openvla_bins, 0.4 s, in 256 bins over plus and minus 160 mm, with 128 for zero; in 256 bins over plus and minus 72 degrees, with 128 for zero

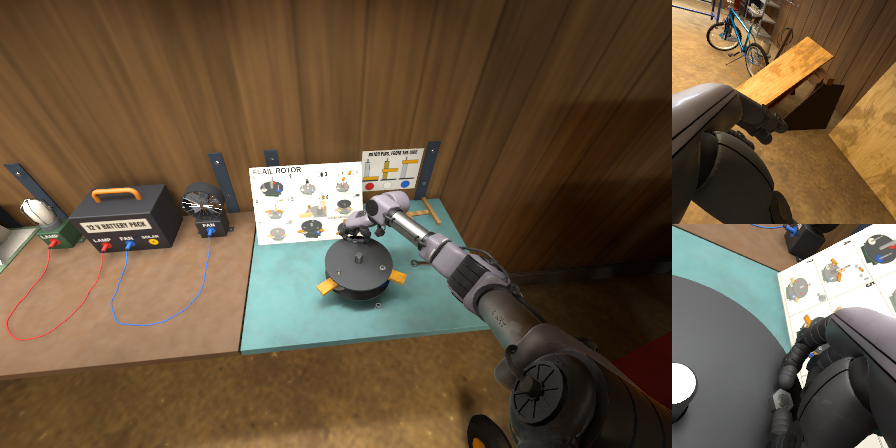R 65 60 973, 0 71 71, -91 -29 29, 7, tips 15 31 109, 22 61 110, 5 44 74, -11 40 66, -27 38 59. L -563 428 42, -82 39 42, 3 -71 71, 96, tips 15 12 123, 26 -105 124, 5 -106 125, -16 -106 122, -40 -102 103. Base. Head -58 45. Camera 854, 0 -71 -71

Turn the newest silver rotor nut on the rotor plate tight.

128 128 128 128 128 128 0 129 131 126 128 124 125 128 128 126 128 128 125 128 128 126 128 128 128 128 128 128 255 128 128 128 128 128 128 128 128 128 128 128 128 128 128 128 128 128 128 128 128
